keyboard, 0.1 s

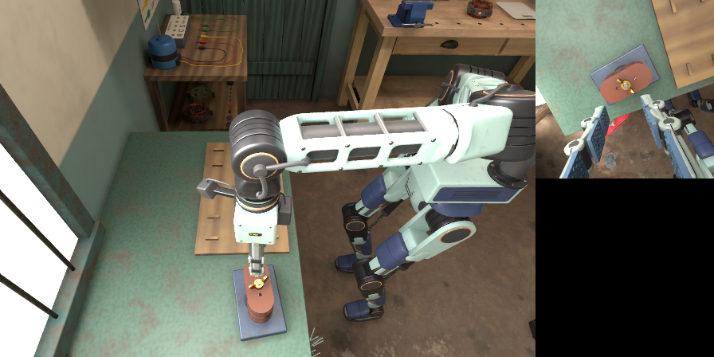R 2 552 285, 2 100 1, 5 -1 100, 46. Base. Camera 814, 3 76 65, 100 -3 0

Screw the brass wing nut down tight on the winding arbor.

esc
